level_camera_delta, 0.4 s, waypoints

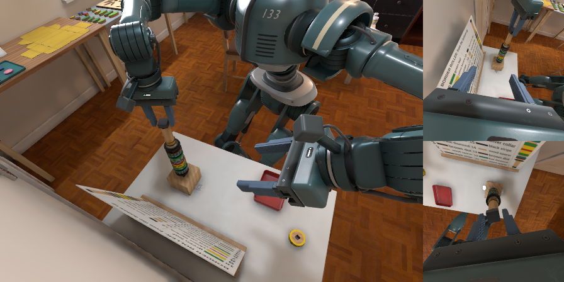R -160 381 372, 0 100 0, -100 0 6, 38. L 50 319 188, -70 61 37, 47 1 88, 74. Base. Camera 728, -7 79 61, 100 8 0

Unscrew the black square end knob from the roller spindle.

R500500500500533500505 B500500500
